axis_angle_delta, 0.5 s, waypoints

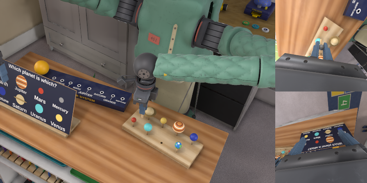R 816 -351 303, 0 0 -100, 0 -100 0, 110. L 582 113 155, 0 1 -100, -99 -15 0, 14. Camera 1276 412 985, -65 -31 -70, -47 88 5

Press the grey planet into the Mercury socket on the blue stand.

right position: 0.0 0.0 0.1; rotation: -0.52 -0.85 0.08 0.1
left position: -2.6 -19.9 2.0; rotation: -1.00 -0.06 0.07 0.3; gripper: 0.0
